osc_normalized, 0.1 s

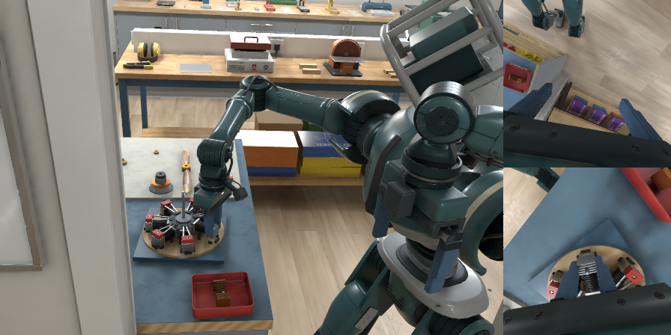R 429 -237 59, -1 1 -100, 71 71 0, 27. L 307 281 351, 0 0 -100, 0 100 0, 110. Base. Camera 697 673 743, -33 -82 -47, -94 34 6

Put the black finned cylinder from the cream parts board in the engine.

[0.000, 0.000, -0.013, 0.000, 0.000, 0.000, 1.00, 0.000, 0.000, 0.000, 0.000, 0.000, 0.000, -1.00, 0.000, 0.000, 0.000]
